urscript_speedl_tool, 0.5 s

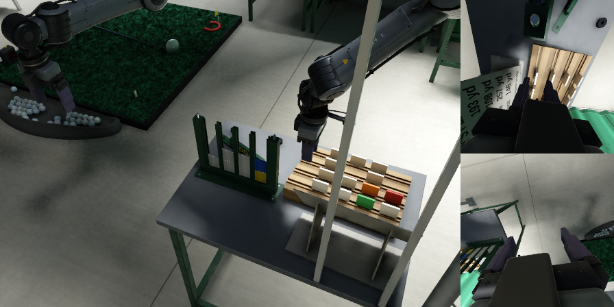R -511 665 858, 0 100 0, -90 0 43, 94. L 174 815 777, 0 100 0, 46 -1 89, 32. Base. Camera 1022, -4 72 69, 100 6 0

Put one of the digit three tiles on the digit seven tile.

speedl(in_tool([0.000, 0.000, 0.000, 0.00, 0.00, 0.00]), a=5) # right
rq_move(0) # right
speedl(in_tool([-0.080, 0.007, 0.147, 0.01, 0.00, 0.02]), a=5) # left
rq_move(169) # left
set_base([0.000, 0.000, 0.000])
